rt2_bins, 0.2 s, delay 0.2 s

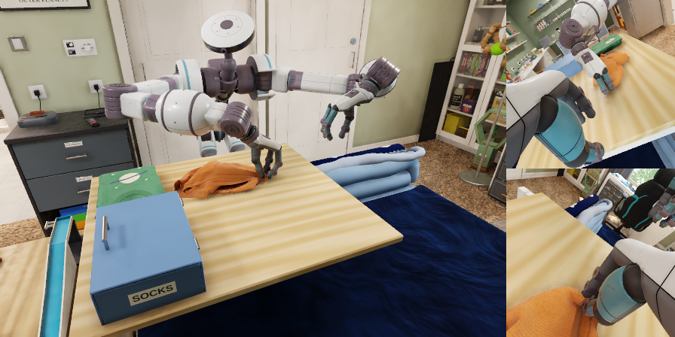R 757 -39 882, 1 0 -100, -13 99 0, 0, tips 21 43 153, 31 61 155, 6 61 153. L 791 207 1004, -2 -18 -98, -13 98 -18, 45, tips 22 -25 153, 30 -90 154, 6 -91 154. Base. Camera 1668 -394 1407, -84 28 -46, 33 94 -2

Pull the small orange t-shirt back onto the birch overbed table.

0 127 128 133 128 128 128 255 128 128 128 128 128 128 128 128 128 128 128 128 128 128 128 157 128 128 128 128 128 128 128 128 128 128 128 128
